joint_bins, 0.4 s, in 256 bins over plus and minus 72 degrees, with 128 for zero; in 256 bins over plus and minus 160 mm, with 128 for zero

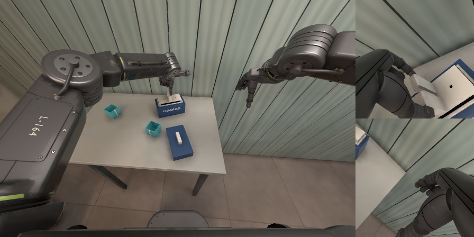R joints 142 62 -126 123 -96 67 -120, 482 -240 264, 0 0 -100, 100 0 0, 81, tips 13 -10 103, 18 89 104, 3 90 105, -11 90 102, -24 88 86. L joints 106 6 -119 61 80 -63 77, 682 42 153, 0 1 -100, -96 -28 0, 37, tips 13 -5 105, 13 -71 105, 5 -37 52, -9 -35 47, -18 -36 43. Torso joints 697. Base. Camera 133 -2 526, 67 0 -74, -1 -100 0

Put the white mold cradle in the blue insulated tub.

128 128 128 128 128 128 128 255 128 128 128 128 128 128 128 128 128 128 128 128 128 128 128 120 127 127 127 121 131 133 69 128 128 128 128 128 128 128 128 128 128 128 128 128 128 128 128 128 128 128
